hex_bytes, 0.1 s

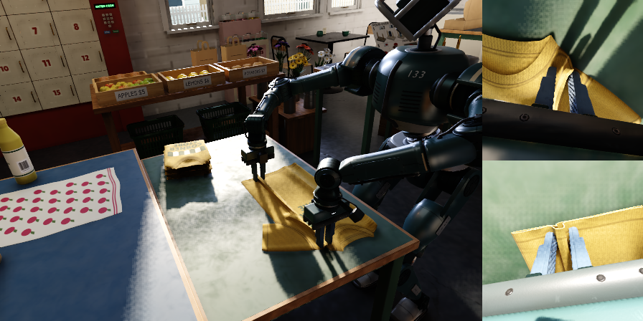R 24 604 992, 0 100 -1, 90 0 43, 19. L 182 604 646, 0 100 0, -91 -1 -42, 19. Base. Camera 618, -3 47 88, 100 7 0

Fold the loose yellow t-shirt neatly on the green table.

7F580D80C800800800DCD8087FF7FF814808803DE1800800800
